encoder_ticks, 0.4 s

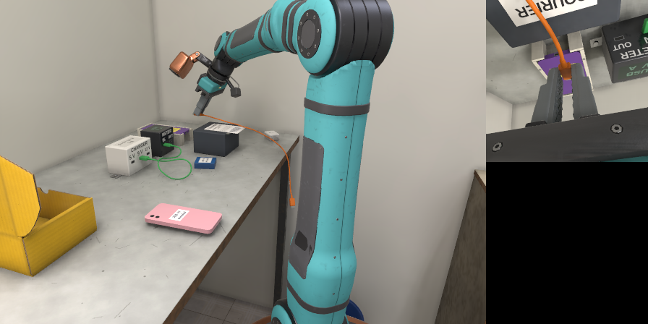R joints 60 -5 106 26 60 -57, 439 -495 983, 49 -11 -86, 22 98 0, 11. Base. Camera 109 602 1248, 15 -92 -36, -99 -17 1
2735,1989,3254,2340,2731,1400,11,0,0,2048

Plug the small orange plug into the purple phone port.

2703,2024,3273,2358,2684,1369,0,0,0,2048
